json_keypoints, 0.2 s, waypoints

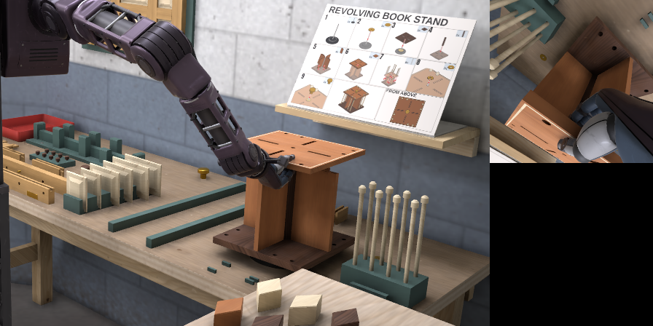R 440 -482 264, 94 23 27, 23 16 -96, 8, tips 12 30 104, 17 49 104, 3 51 105, -11 52 101, -23 51 91. Base. Camera -658 -1596 696, 63 73 -27, 77 -64 6
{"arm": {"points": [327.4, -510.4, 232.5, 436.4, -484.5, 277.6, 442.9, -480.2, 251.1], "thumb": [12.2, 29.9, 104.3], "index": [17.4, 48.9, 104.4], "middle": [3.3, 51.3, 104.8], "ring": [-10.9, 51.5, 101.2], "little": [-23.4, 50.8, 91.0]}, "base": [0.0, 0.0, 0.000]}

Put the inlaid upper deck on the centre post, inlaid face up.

{"arm": {"points": [327.0, -509.3, 227.0, 436.9, -483.4, 268.9, 441.6, -480.0, 249.7], "thumb": [18.7, 59.6, 88.4], "index": [16.9, 38.1, 100.3], "middle": [3.3, 41.7, 101.5], "ring": [-10.6, 48.2, 100.3], "little": [-23.4, 50.5, 90.9]}, "base": [-0.2, 1.0, 0.000]}
